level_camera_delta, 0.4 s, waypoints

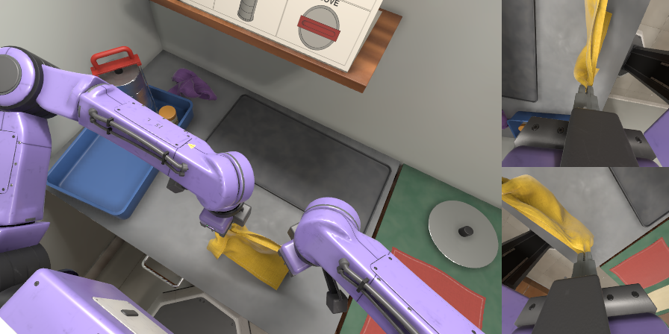R 120 602 100, 0 100 -1, 89 0 46, 2. L -27 602 177, -1 100 0, -47 0 -88, 3. Base. Camera 798, 4 89 45, 100 -4 0

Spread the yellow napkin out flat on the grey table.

R516525525500500500498 L515524524500500500497 B500500500
